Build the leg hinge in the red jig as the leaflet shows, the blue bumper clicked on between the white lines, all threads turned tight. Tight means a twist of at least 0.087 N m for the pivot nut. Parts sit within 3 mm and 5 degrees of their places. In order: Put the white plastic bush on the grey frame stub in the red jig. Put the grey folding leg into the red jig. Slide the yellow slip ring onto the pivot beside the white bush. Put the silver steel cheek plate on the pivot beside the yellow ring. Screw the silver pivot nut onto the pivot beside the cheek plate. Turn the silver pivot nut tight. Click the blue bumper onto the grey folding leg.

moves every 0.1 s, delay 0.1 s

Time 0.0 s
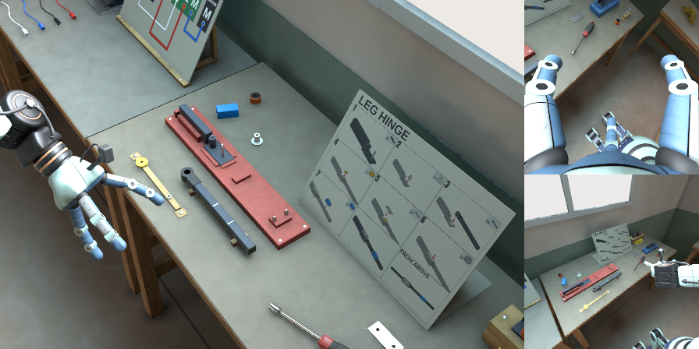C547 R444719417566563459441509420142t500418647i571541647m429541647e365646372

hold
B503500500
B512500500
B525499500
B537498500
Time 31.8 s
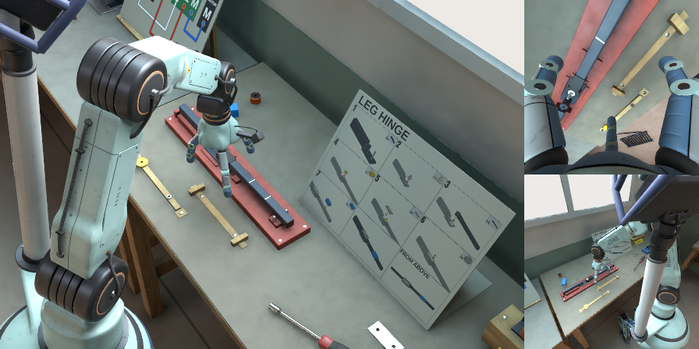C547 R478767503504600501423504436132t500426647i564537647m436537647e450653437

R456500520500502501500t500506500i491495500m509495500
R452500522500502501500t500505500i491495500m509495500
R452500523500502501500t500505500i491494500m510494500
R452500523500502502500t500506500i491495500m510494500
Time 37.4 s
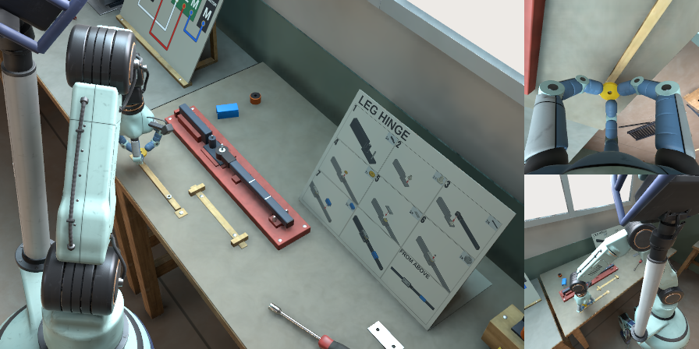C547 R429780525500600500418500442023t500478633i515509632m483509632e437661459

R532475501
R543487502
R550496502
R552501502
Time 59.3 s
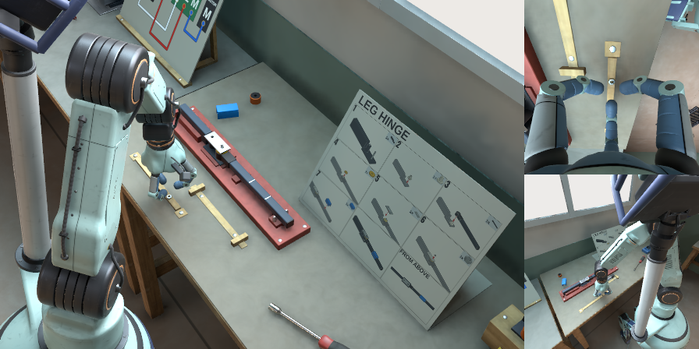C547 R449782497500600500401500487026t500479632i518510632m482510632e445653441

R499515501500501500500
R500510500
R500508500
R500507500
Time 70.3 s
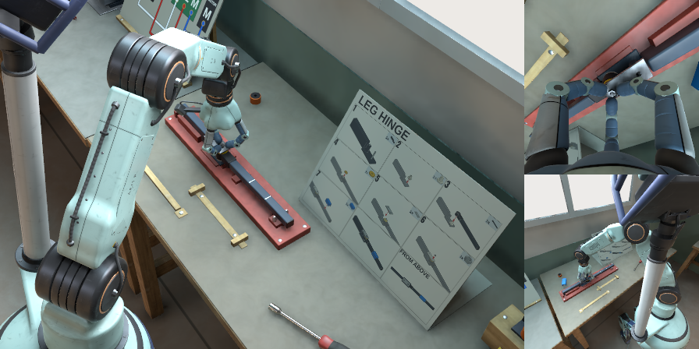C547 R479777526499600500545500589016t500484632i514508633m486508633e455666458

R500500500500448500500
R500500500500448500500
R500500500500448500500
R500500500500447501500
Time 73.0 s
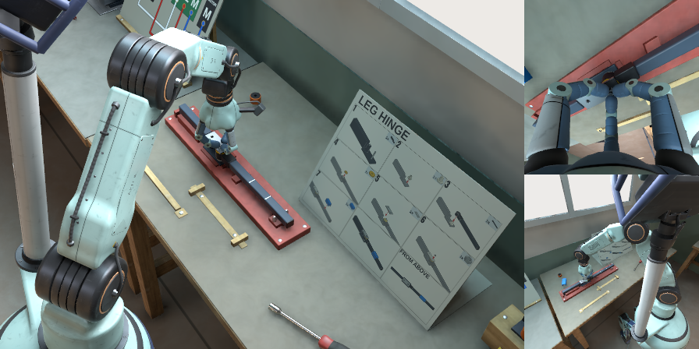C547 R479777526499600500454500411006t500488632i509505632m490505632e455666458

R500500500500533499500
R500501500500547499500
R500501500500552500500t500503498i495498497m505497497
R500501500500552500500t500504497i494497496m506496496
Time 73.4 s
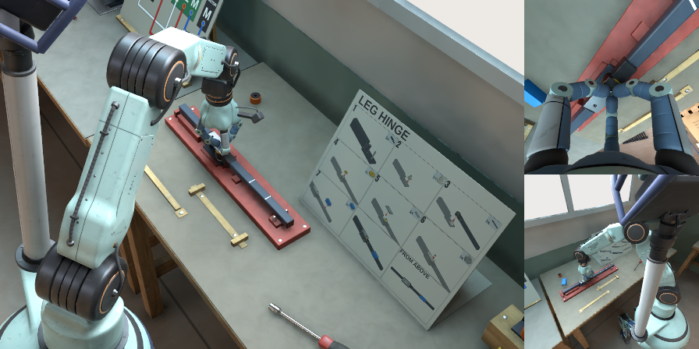C547 R479776526500600500416500446006t500489632i510505632m491506632e455666458

R500500500500552500500
R500500500499553500500t500505497i493497496m507496495
R500501500499553500500
R500501500500552499500m507495495
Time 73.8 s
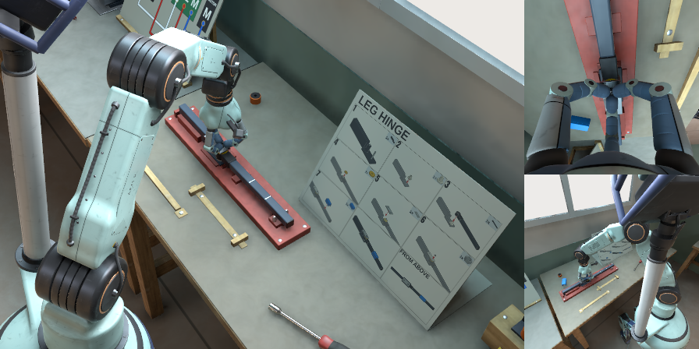C547 R479776526499600500402499521006t500489632i510505632m491506632e456666458

R500501499500553499500
R500501499500552500500
R500501500500552500500
R500501500499552500500
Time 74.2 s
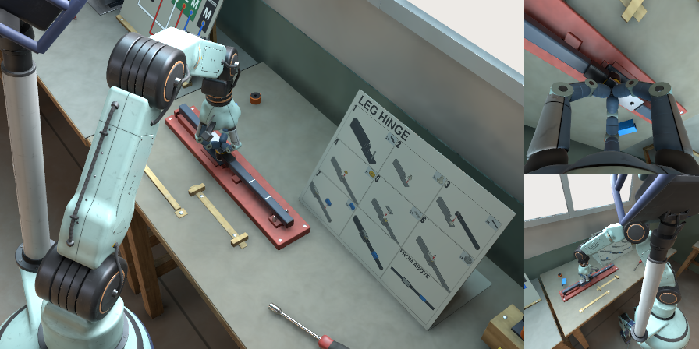C547 R479776526500600500439500579006t500489632i509505632m491507633e455665458

R500501500499552500500
R500501500500553500500
R500501499500553500500
R500501499500553500500i493499496
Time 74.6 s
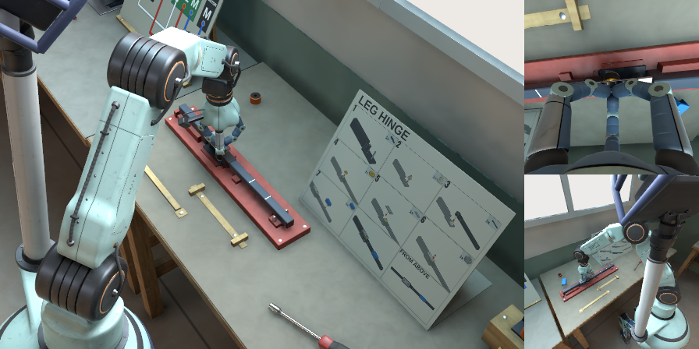C547 R479776526500600500513500599005t500489632i509504632m492507632e455666458

R500501499500552499500
R500501499500552499500
R500501500500552500500
R500501500500552500500
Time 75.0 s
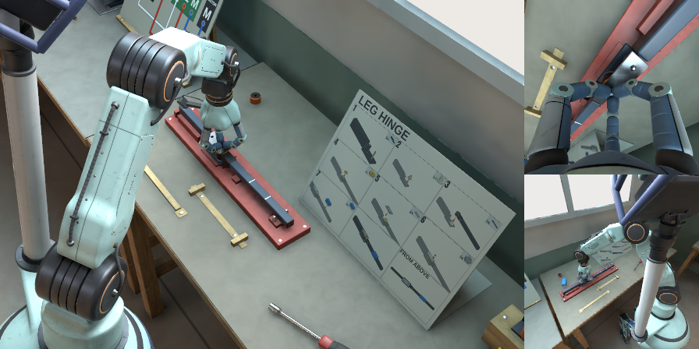C547 R479776526500600500580500560005t500490632i509505632m492507632e455665458

R500501499500553500500
R500501499500552500500i493500496m505493495
R500501500499552500500
R500501500499552500500
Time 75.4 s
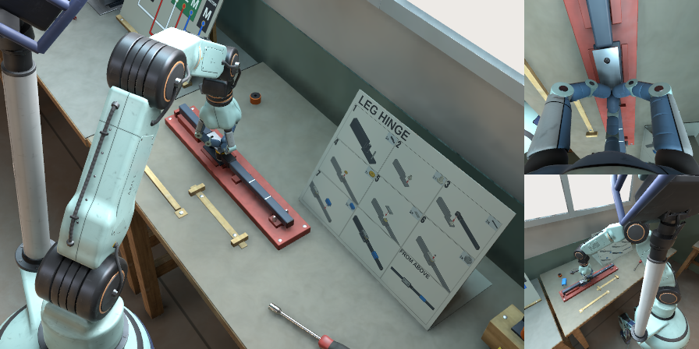C547 R479776526500600501599500485005t500490632i509505632m492507632e455665458

R499501500500552499500
R499501499500553499500
R500501500500552500500
R500501500500552500500
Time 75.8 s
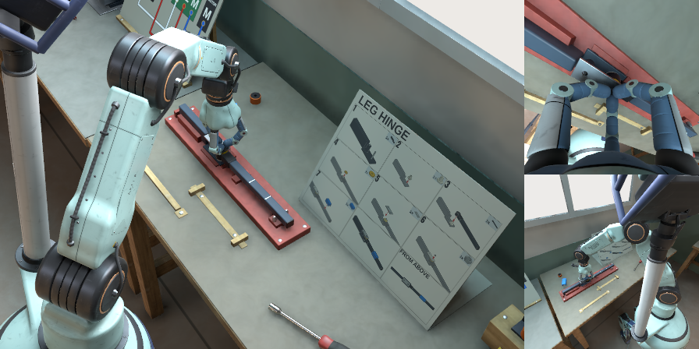C547 R479776526500600500559500419004t500490632i509506632m492506632e455666458

R500501500500553500500
R500501500500541500500
R500501500500519500500
hold
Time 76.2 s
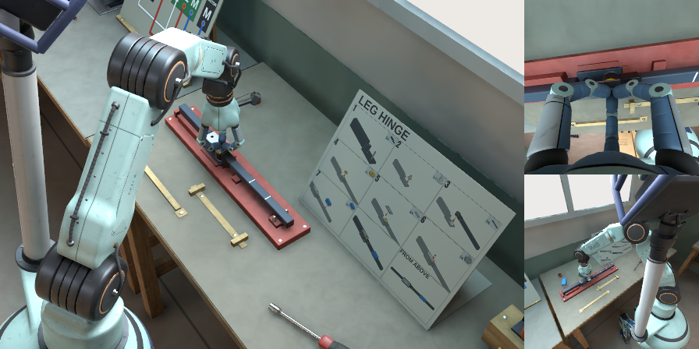C547 R479776526499600500491500400004t500489632i508506632m491506632e456666458

hold
Rt500503497i495499498m505496496
R500501501500496500500t500501499i498500499m502499499
R500502501500478500500t500499500i501501500m499501500
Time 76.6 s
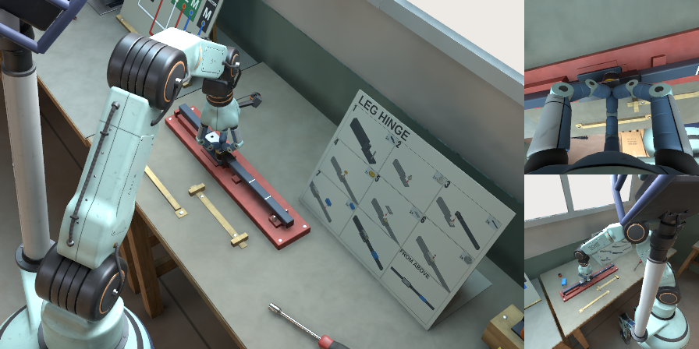C547 R479776526499600501486500401005t500489632i508506632m491506632e456666458

R500502501500458500500t500496500i503502500m497502500
R500501500500448500500t500495500i504502500m496502500
R500501500500446500500
R500500500500447500500
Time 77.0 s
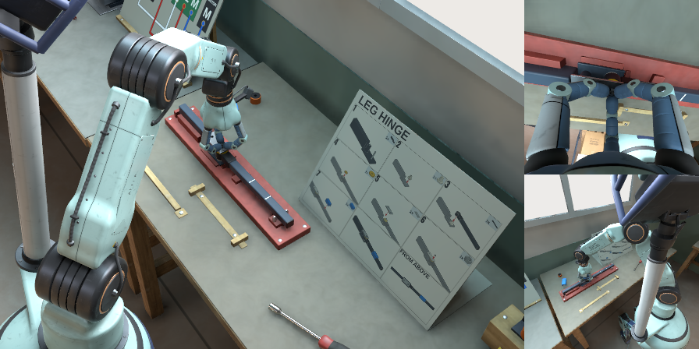C547 R479777526500600500537500407010t500486632i510508632m489507632e456666458

R500500500500447500500t500499501i502500501m498501501
R500500500501447501500
R500500500500448501500m499500500
R500500500500449500500
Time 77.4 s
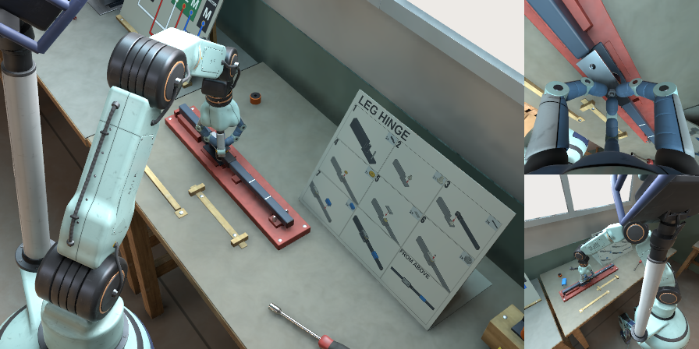C547 R479777526500600500593500462015t500484632i513508632m487508633e456666458

R500500501500448500500i501500500
R500500500500448501500
R500500500500448501500
R500500500500449500500
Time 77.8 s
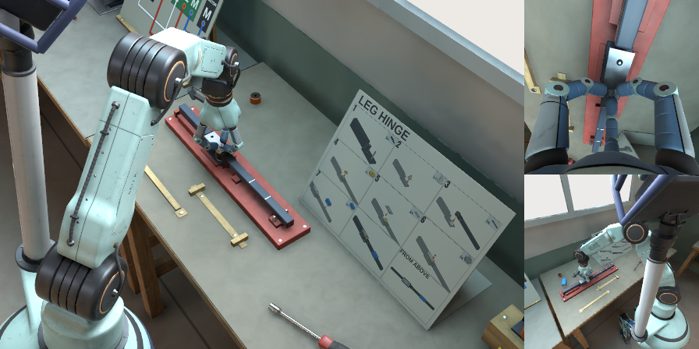C547 R479777526500600500592500539015t500484632i514508633m487508632e456666458

R500500500500448500500
R500500500500447501500
R501500500500448501500
R500500500500448500500
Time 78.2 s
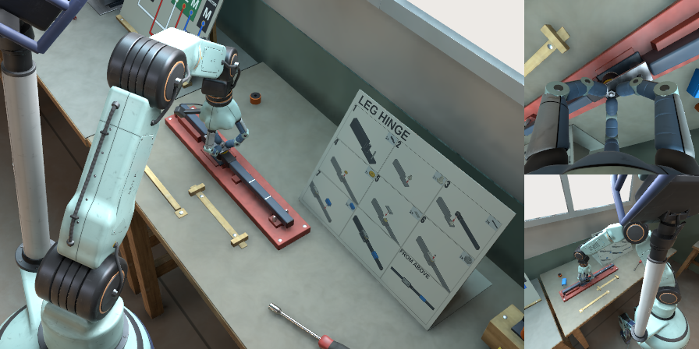C547 R479777526500600500528500596016t500484632i514508633m487508632e456666458

R500500500500447500500
R500500500500448501500
R500500500500448501500
R500500500501448500500
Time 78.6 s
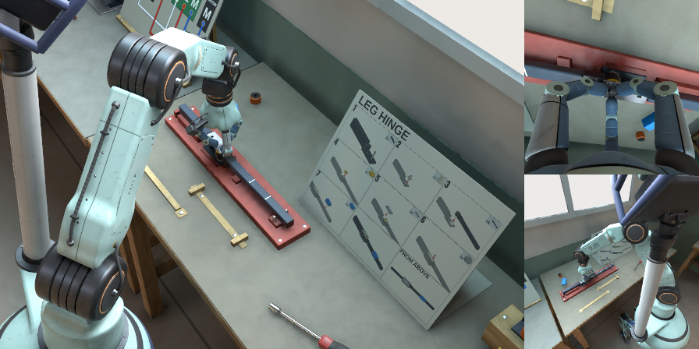C547 R479777526500600500460500592016t500484632i514508633m487508632e456666458

R500500500501448500500
R500500500500448500500
R500500500500448500500
R500500500500449500500
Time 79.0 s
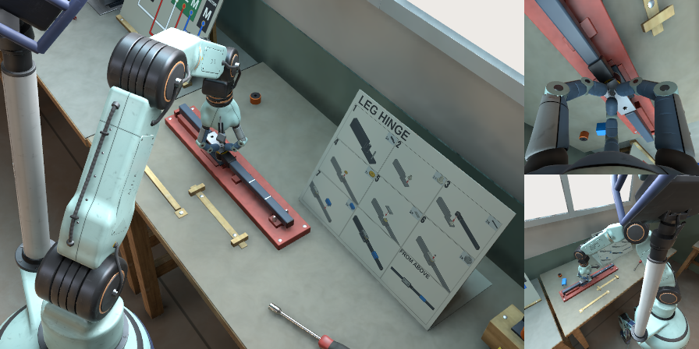C547 R479777526500600500404500527016t500484632i514508633m487508632e456666458

R500500500500448500500
R500500500500447501500
R500500500500448501500
R500500500500449500500
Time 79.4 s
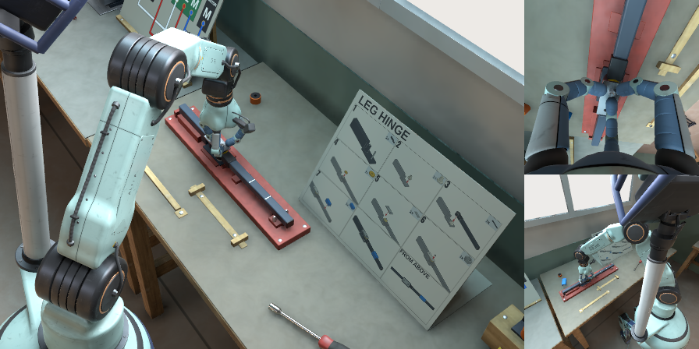C547 R479777526499600500409500459016t500484632i514508633m487508632e456666458

R500500500500451500500
R500500500500469500500
R500500500
hold
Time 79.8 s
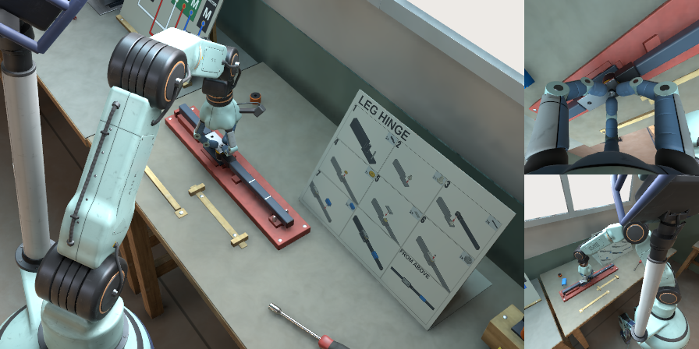C547 R479777526500600500452500412016t500484632i514508633m487508632e456666458

hold
Rt500505500i496497500m504498500
hold
Rt500505500i496498500m504498500
Rt500504500i495498500m504497500
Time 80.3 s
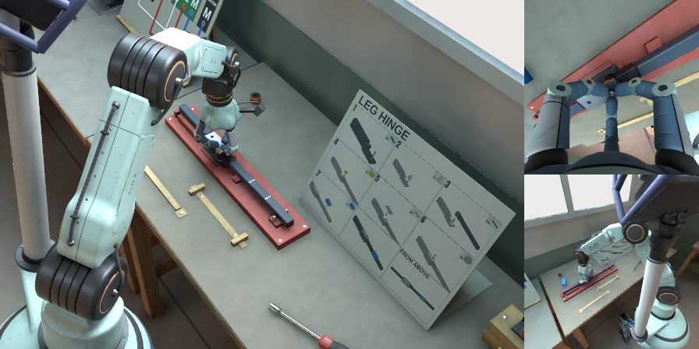C547 R479777526500600500453500412010t500487633i512506633m489507632e456666458

Rt500500499i498499499m501499499
Rt500502498i496498497m504498497
Rt500504496i494496494m506496494
Ri493496495m507496495
R500500500500512500500t500503498i496497497m505497497
R500500500500533500500i495497496m505497496
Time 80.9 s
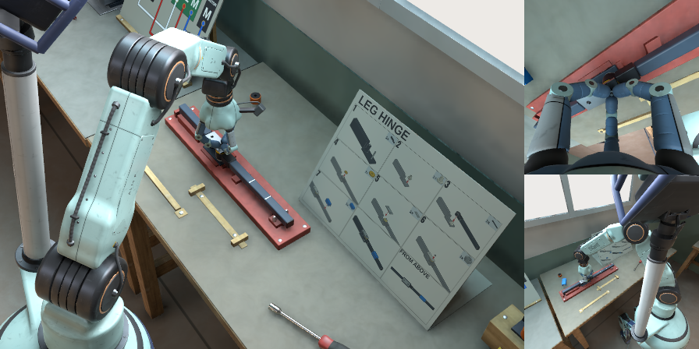C547 R479777526500600500447500415006t500489632i510505632m490506632e456666458

R500500500500547500500t500504498i494497496m506496496
R500500500500551500500i493497495
R500500500500551499500
R500500500500552499500
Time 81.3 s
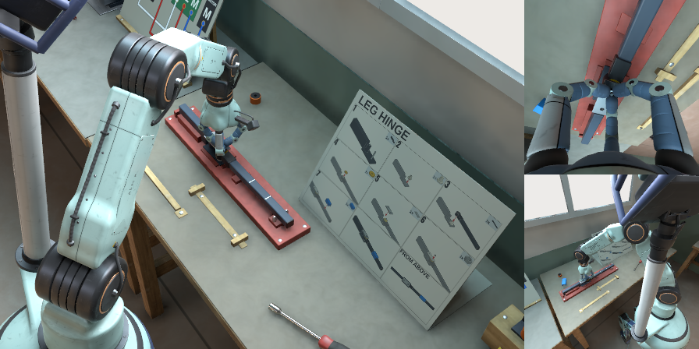C547 R479777526499600500407500464006t500489632i510505632m490506632e456666458

R500500500500553500500
R500500500500552500500
R500500500499552500500
R500500500499552500500
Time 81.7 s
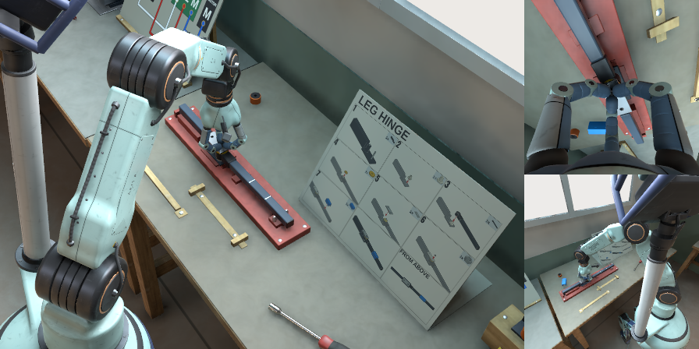C547 R479777526500600500409500541006t500489632i510505632m490506632e455666458

R500500500500552500500
R500500500500552500500
R500500500500553500500
R500500500500553499500
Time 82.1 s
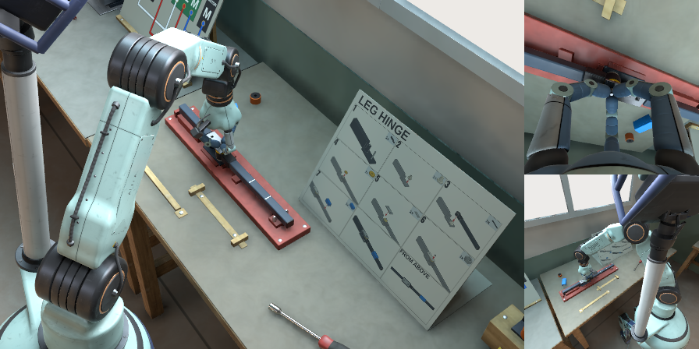C547 R479777526499600500465500594006t500489632i510505632m490506632e456666458

R500500500500552499500
R500500500500552500500
R500500500500552500500
R500500500500552500500
